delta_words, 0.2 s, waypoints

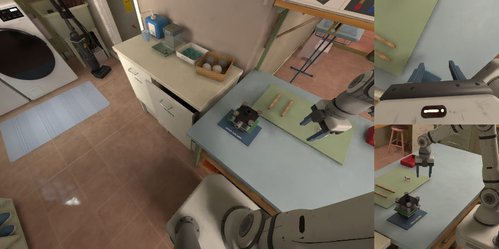R 476 464 261, 1 100 -1, -9 -1 -100, 63. Base. Camera 626, 0 85 53, 100 0 0

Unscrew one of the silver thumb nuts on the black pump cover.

R left 41 up 5 away 38 cw 26 close 30 B500500501
